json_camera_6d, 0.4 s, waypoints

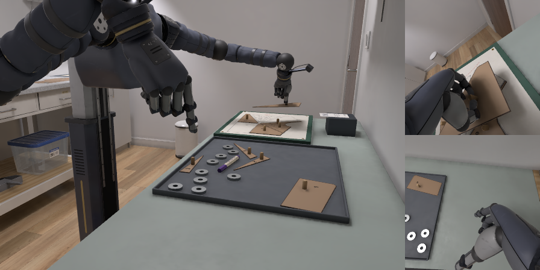R -59 -45 589, -8 67 74, 74 53 -41, 72, tips 15 -12 123, 15 106 124, 6 44 75, -10 40 66, -21 39 60. L 382 -141 1550, 0 97 25, -21 24 -95, 1, tips 17 -34 106, 19 -57 108, 7 -44 68, -10 -42 60, -21 -41 54. Base. Camera 363, 0 -97 -26
{"right": {"position": [-0.059, -0.045, 0.589], "rotation": [0.665, -0.514, 0.542, 0.742, 0.533, -0.406], "gripper": 0.072, "thumb": [0.015, -0.012, 0.123], "index": [0.015, 0.106, 0.124], "middle": [0.006, 0.044, 0.075], "ring": [-0.010, 0.040, 0.066], "little": [-0.021, 0.039, 0.060]}, "left": {"position": [0.382, -0.141, 1.550], "rotation": [0.977, 0.054, -0.207, -0.214, 0.244, -0.946], "gripper": 0.001, "thumb": [0.017, -0.034, 0.106], "index": [0.019, -0.057, 0.108], "middle": [0.007, -0.044, 0.068], "ring": [-0.010, -0.042, 0.060], "little": [-0.021, -0.041, 0.054]}, "base": [0.000, 0.000, 0.000]}

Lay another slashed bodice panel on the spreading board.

{"right": {"position": [-0.059, -0.044, 0.588], "rotation": [0.665, -0.514, 0.542, 0.742, 0.533, -0.406], "gripper": 0.072, "thumb": [0.015, -0.012, 0.123], "index": [0.015, 0.106, 0.124], "middle": [0.006, 0.043, 0.075], "ring": [-0.010, 0.040, 0.066], "little": [-0.021, 0.039, 0.060]}, "left": {"position": [0.396, -0.152, 1.598], "rotation": [0.980, -0.046, 0.192, 0.198, 0.252, -0.947], "gripper": 0.000, "thumb": [0.017, -0.035, 0.105], "index": [0.019, -0.054, 0.106], "middle": [0.007, -0.044, 0.068], "ring": [-0.010, -0.042, 0.060], "little": [-0.021, -0.041, 0.054]}, "base": [0.000, 0.000, 0.000]}
